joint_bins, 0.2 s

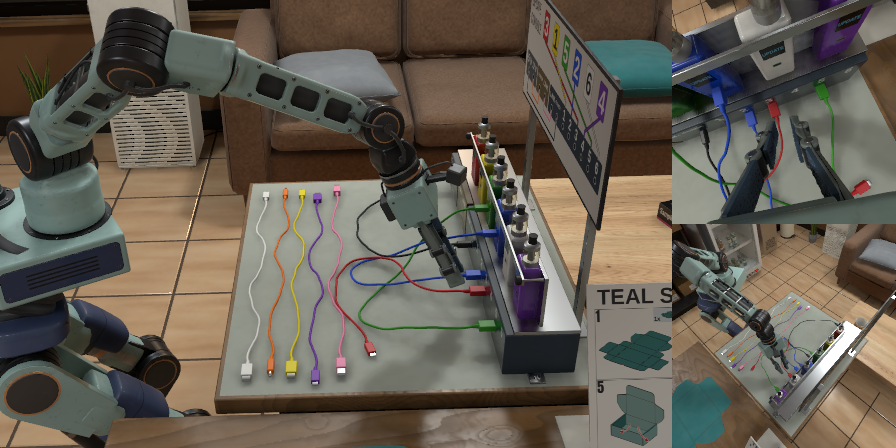R joints -104 -50 -128 89 -57 39 30, 534 -442 870, 36 -25 -90, -57 -82 0, 22. Torso joints 271. Base. Camera -139 -1312 1623, 40 75 -52, 87 -49 -3

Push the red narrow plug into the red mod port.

133 137 131 143 109 135 181 37 127 128 128 128
